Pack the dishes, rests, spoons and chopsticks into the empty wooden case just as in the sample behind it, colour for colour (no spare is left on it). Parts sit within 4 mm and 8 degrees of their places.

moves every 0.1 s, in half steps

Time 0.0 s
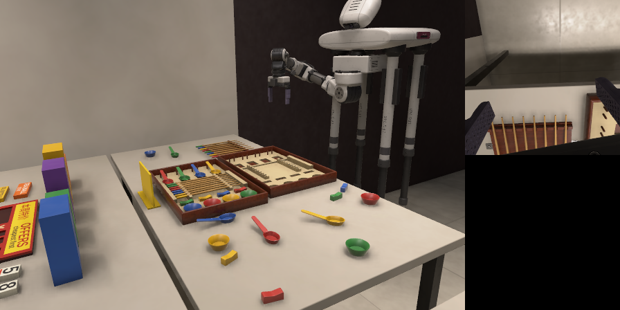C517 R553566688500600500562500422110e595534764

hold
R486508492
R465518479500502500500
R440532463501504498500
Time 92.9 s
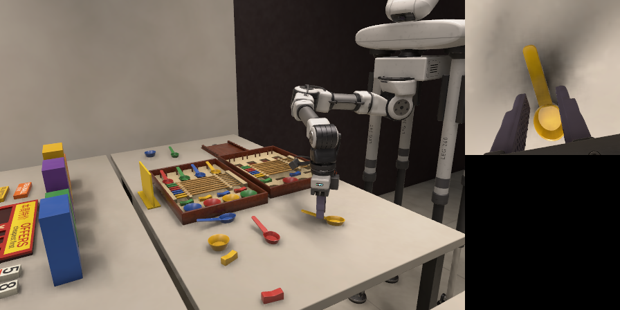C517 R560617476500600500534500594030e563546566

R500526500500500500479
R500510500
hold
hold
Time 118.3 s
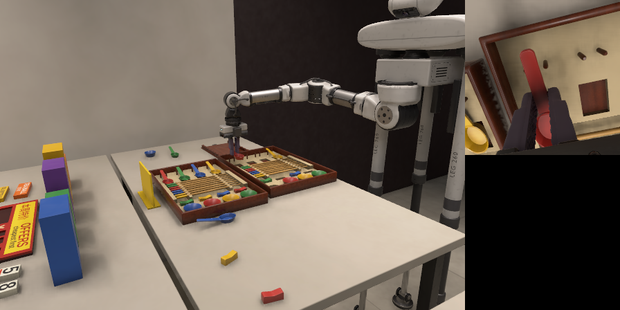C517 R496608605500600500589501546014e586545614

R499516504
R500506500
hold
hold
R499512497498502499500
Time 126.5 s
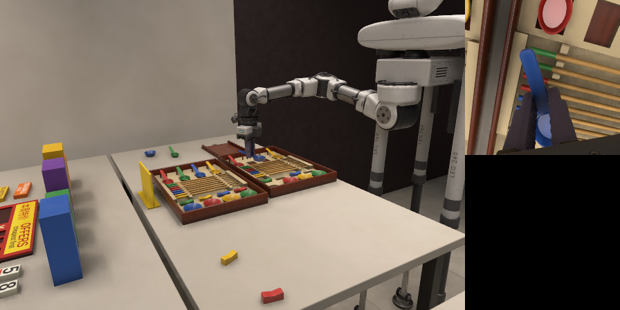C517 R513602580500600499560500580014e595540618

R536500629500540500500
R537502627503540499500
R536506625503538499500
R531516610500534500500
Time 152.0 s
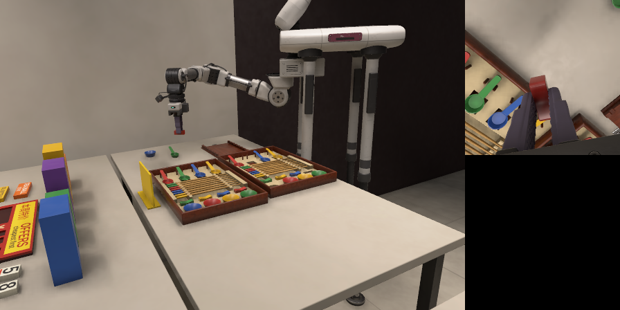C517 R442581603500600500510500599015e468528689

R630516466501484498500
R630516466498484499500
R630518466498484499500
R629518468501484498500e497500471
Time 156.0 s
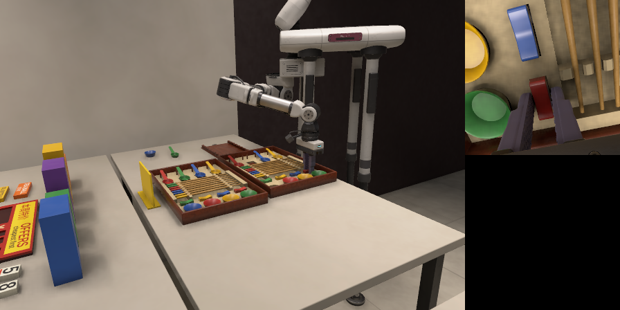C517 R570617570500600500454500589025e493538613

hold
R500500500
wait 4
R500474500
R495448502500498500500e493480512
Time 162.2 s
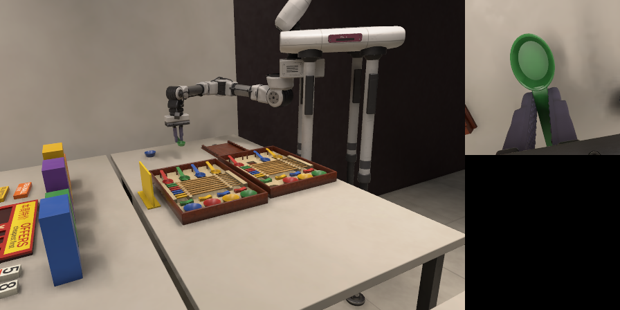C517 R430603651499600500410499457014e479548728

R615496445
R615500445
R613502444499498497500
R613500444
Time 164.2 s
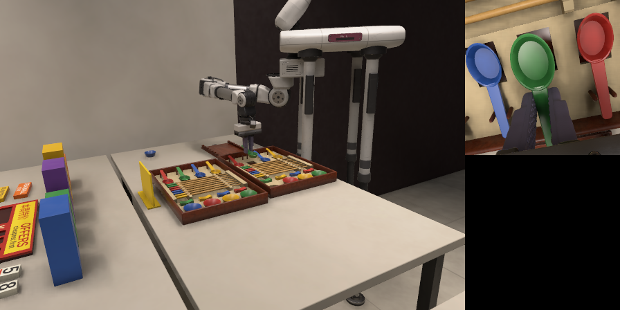C517 R511608612500600500411500454014e465544689

R495528496500498500500
R495536496
R499534497
R500526500
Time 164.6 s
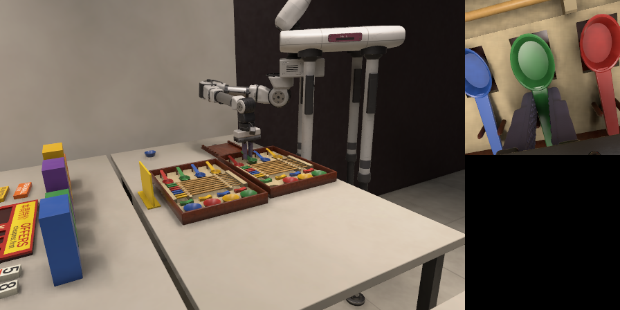C517 R510616611500600500411500454014e464547688

R500516500500500500510
R500508500500500500508
R500504500
hold
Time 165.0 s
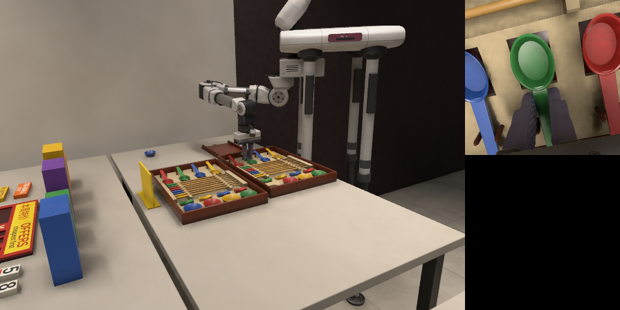C517 R510617611500600500411500454019e464548688

hold
hold
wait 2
R500476500
R493450501500498500500
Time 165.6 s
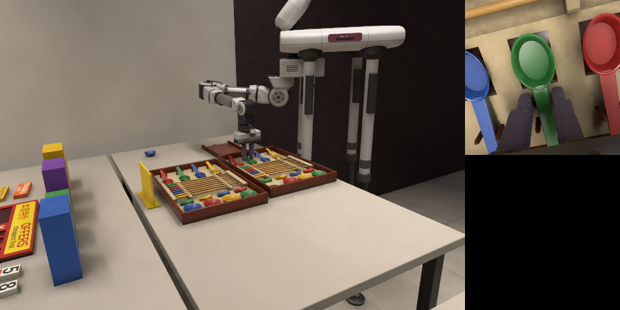C517 R510616611500600500411500454022e464548688

R465438512500490500500
R432442524500480500500
R404462535500472500500
R387484539500470500540e521516586
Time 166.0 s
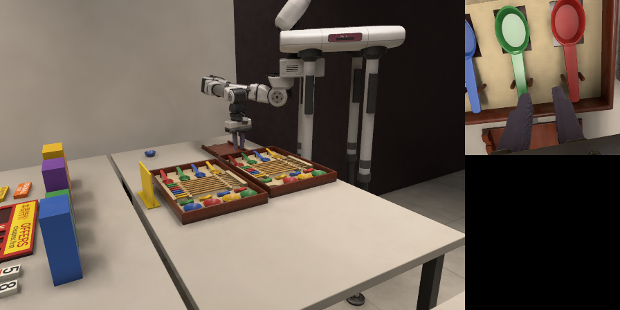C517 R498604616500600500418500443022e467543701

R380498540500470500540
R380500542500468500540
R380500542502468501540
R380500542501468503540
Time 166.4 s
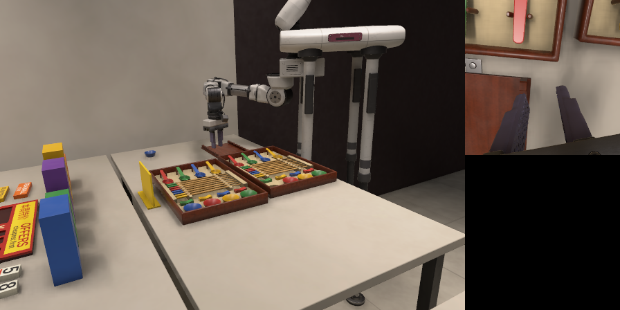C517 R473604624501600500433500426038e471547715

R380502542499468502538
R380502542500468500500
R378500541502470501500
R378500541501470503500
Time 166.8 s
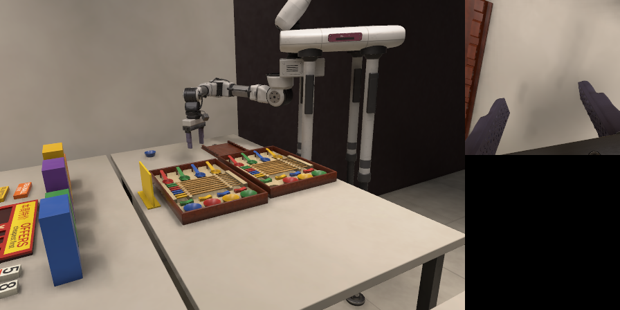C517 R448604633501600500451500413076e474549720

R380500542499468502500
R380500542500468500500
R378500539500468500500
R378502539501468503500
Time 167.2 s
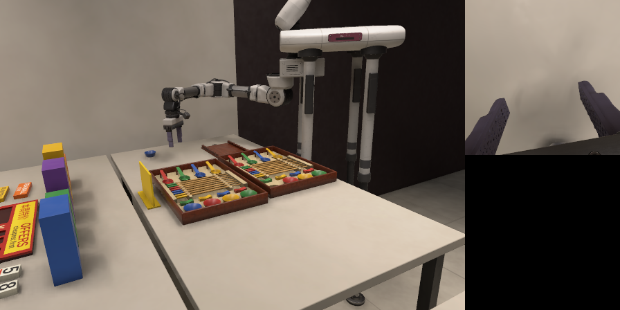C517 R422604642501600500471500404076e472550717

R380502540501468503500
R383502539499470502500
R397502532499474502500
R414506526501478503500
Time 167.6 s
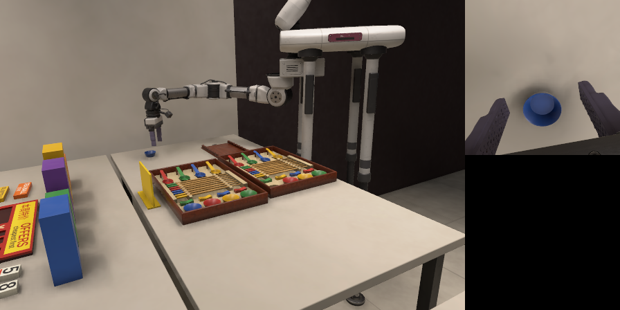C517 R399604651501600499492499400076e469550708

R439510517501484503500
R464512509502488501500
R484508502
hold
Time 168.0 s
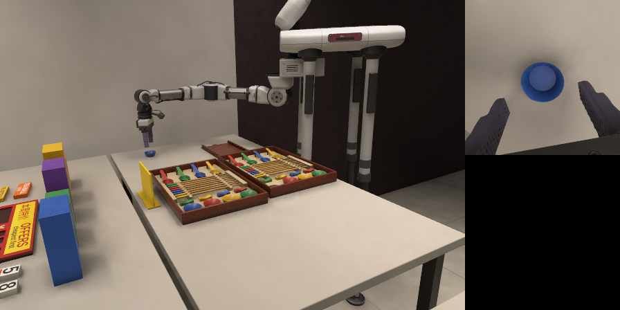C517 R390606654501600500501500400076e466551701

R499498497499500502500
hold
R501504498500500500496
R501524498500502500500
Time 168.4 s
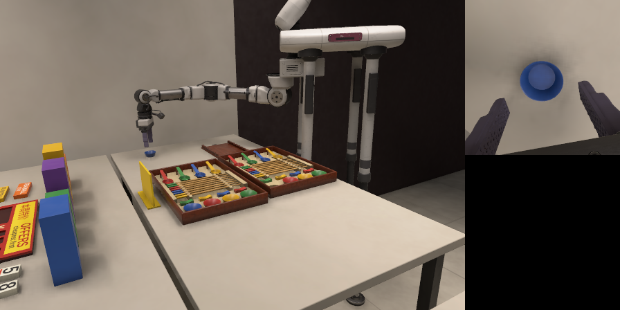C517 R390606654500600500501500400076e466551702

R503544499
R502552501
R502548501
R500532500
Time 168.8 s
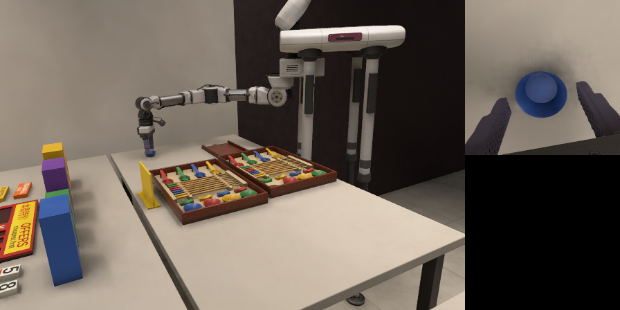C517 R390616654500600500500500400072e466556702

R500518500500500500477
hold
R500500500
hold
hold
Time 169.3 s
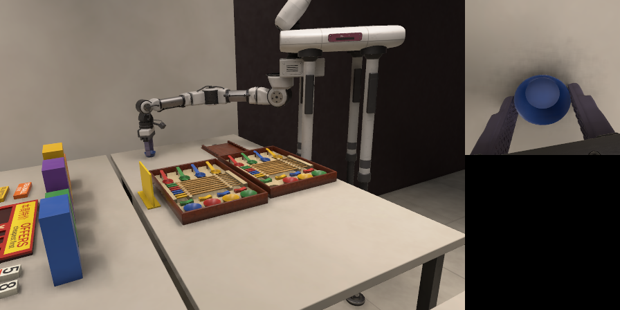C517 R390618654500600500500500400055e466557702

R500480500
R503458497500498500490
R521432480499490502500
R545422462500480500500e505470515
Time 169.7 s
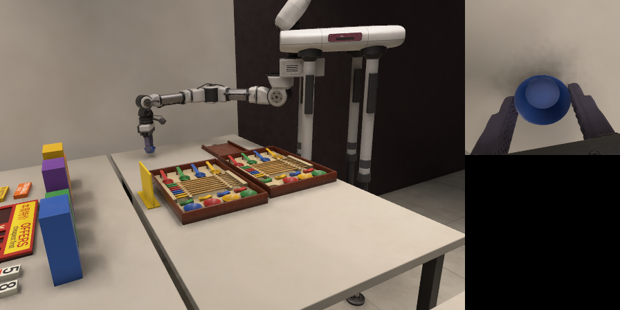C517 R392610652499600500503500400055e467553703

R571440440500476500500e506478517
R591468424500474500500
R601490416501474498500
R604496413499474497500
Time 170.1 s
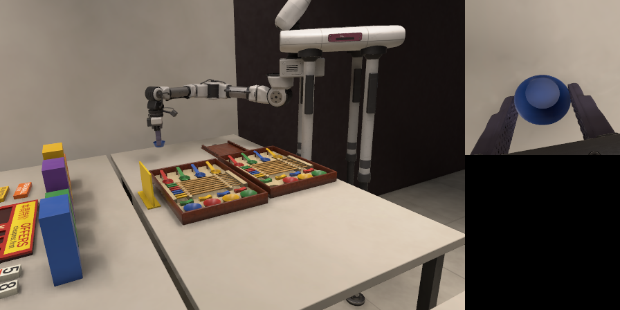C517 R406602640499600500519500402055e468550706

R605502411499474497500
R602502412498474499500
R602502412500474500500
R602500412501474498500
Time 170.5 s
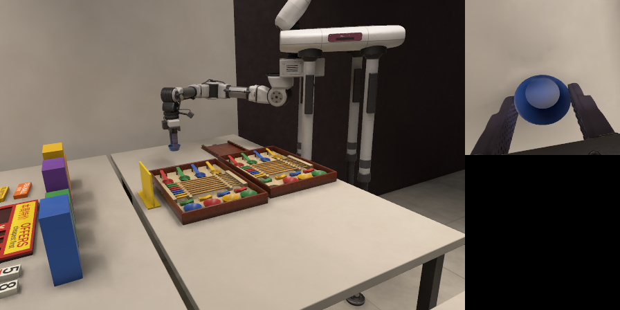C517 R430602619499600500539500408055e467549702

R603500414501474498500
R602500414498474499500
R602500414498474499500
R602500414500474500500
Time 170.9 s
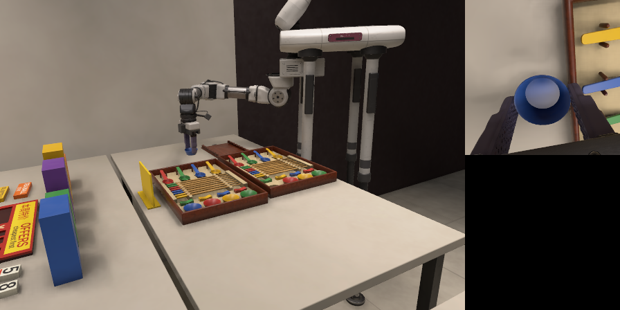C517 R452602601499600500556500417055e464549691

R602500414500474500500
R602500414500474500500e496502414
R602500414501474498500e500506409
R602500412501474498500
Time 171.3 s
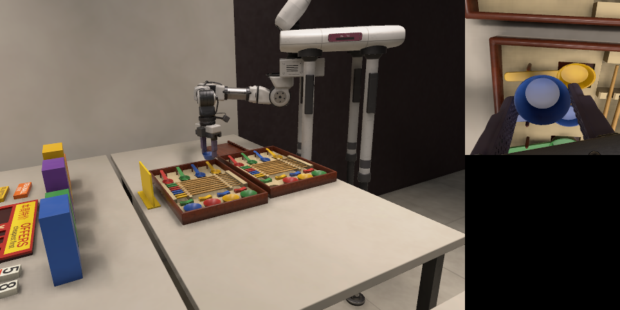C517 R473602583499600500570501429055e463548673

R602500412500474500500
R602500414498474499500
R602500414498474499500
R602500414500474500500
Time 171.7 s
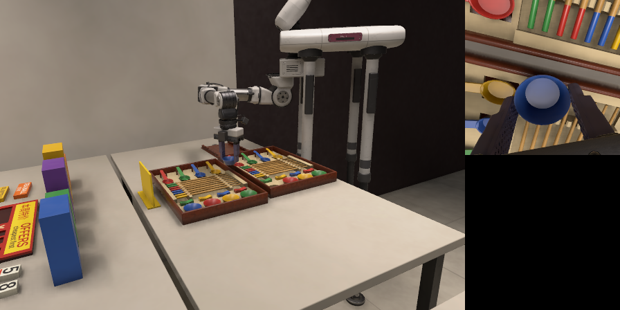C517 R495602565500600500582500443055e467548651

R602500414500474500500
R602500414498474499500
R600500413498474499500
R599504415500474500500
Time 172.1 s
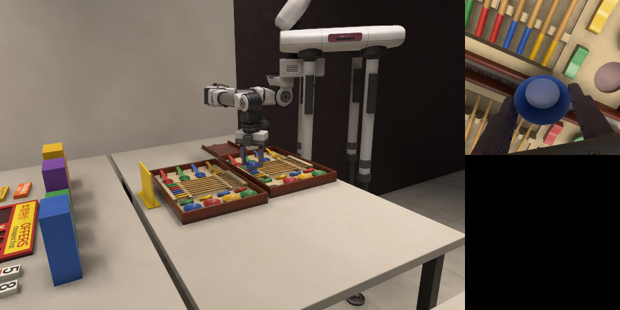C517 R516602547500600500592500460055e478548628

R588510426500478500500
R570518440498482499500
R541524463498486499500
R520526482
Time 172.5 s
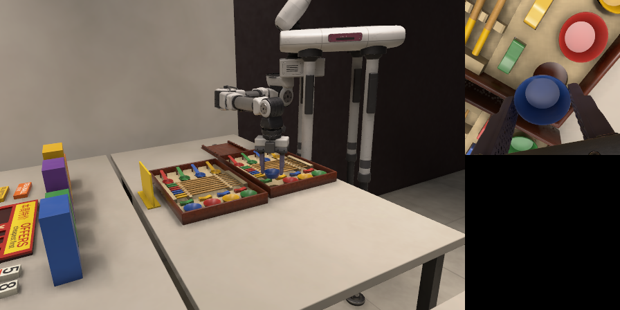C517 R530604534500600500596500472055e489549614

R507516494
R501506498500498500500
hold
R499500502500500500500
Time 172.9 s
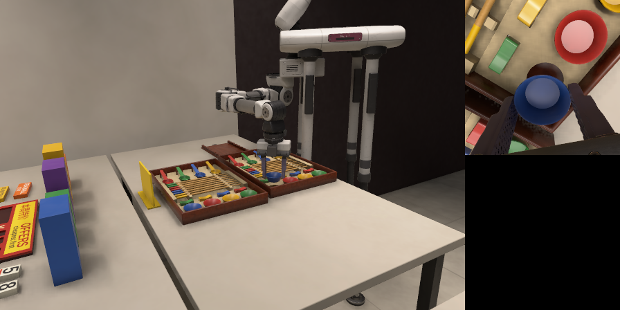C517 R532607533500600500597500475055e490550613

hold
hold
R504514500
R507528499
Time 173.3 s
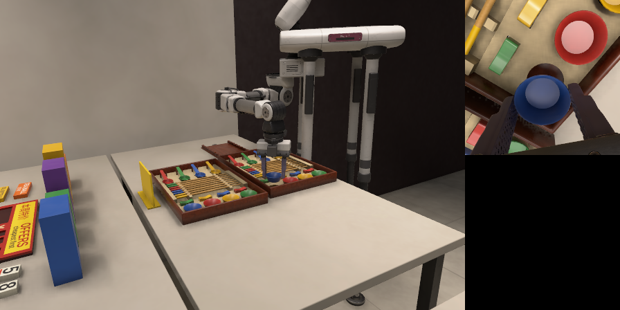C517 R532608533500600500597500475055e490551613

R506536500
R502532501
R500524500
R500516500500500500510
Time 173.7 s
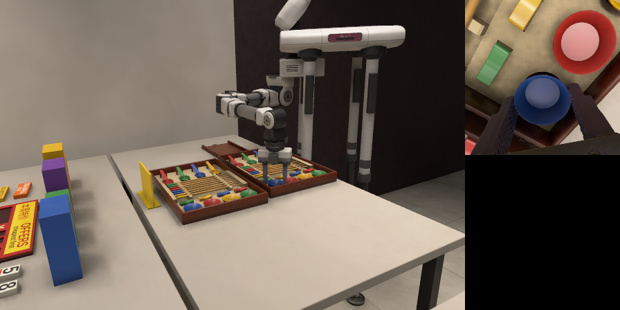C517 R533615533500600500597500475055e490554613

R500508500500500500506
hold
hold
hold
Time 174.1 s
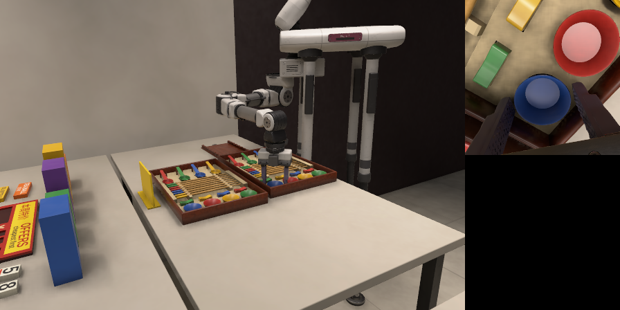C517 R533616533500600500597500474061e490555613

hold
hold
hold
R500472500
R500444500
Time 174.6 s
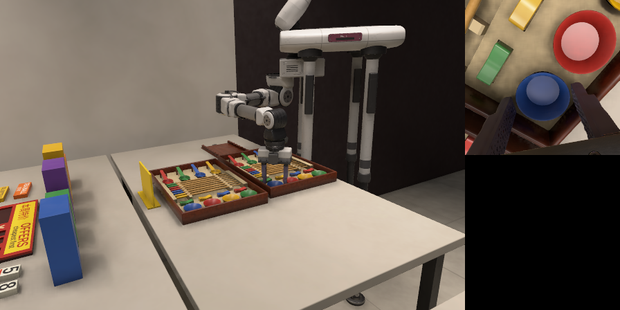C517 R533612533500600500597500475061e490554613

R500430500
R500430500
R500426500
R500418500500500500519
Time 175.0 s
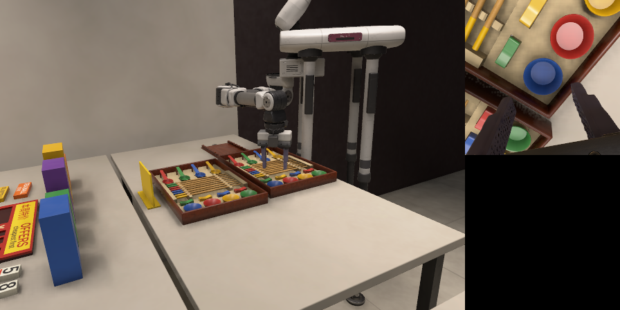C517 R533597533500600500597500475061e491546613

R500406504e506460502
R503392510e507454503
R503386519
R505396530
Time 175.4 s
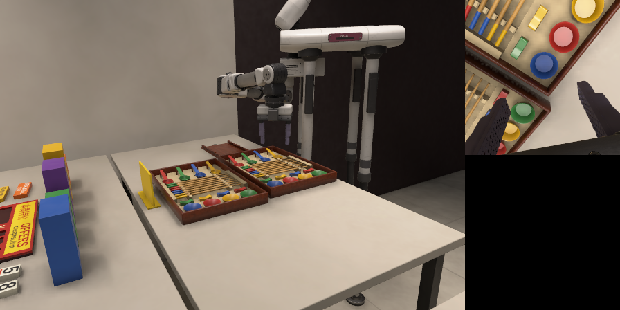C517 R533574536500600500597500475080e492536614

R507432548
R508470561
R504496553
R504506534
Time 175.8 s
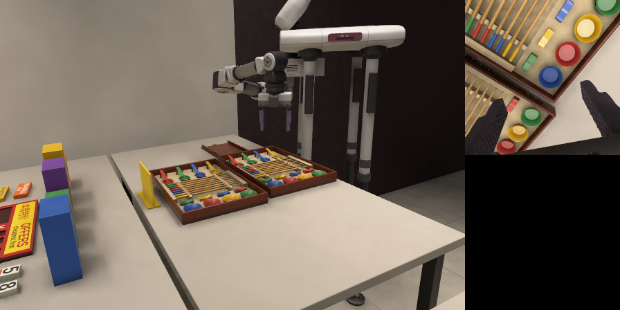C517 R535568547500600500597500475080e488531620

R503506514
R502504505
hold
hold
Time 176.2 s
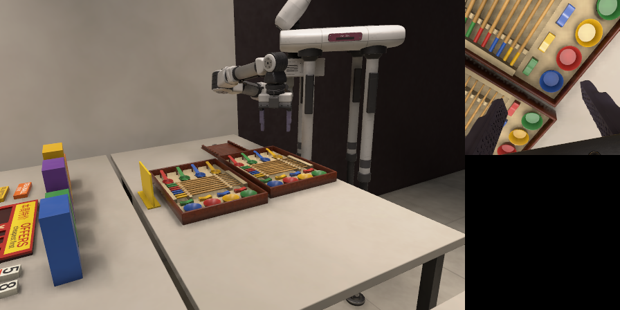C517 R535569548500600500597500475080e486532622

hold
hold
hold
hold
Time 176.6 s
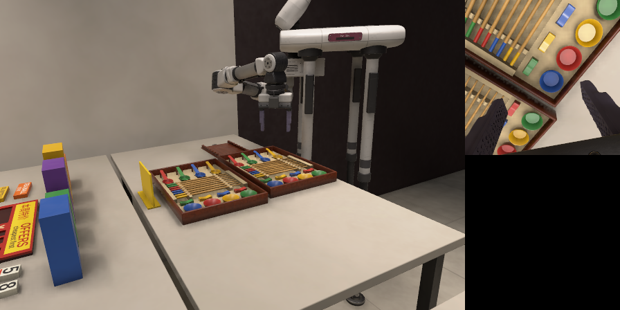C517 R535569548500600500597500475080e487532622

done
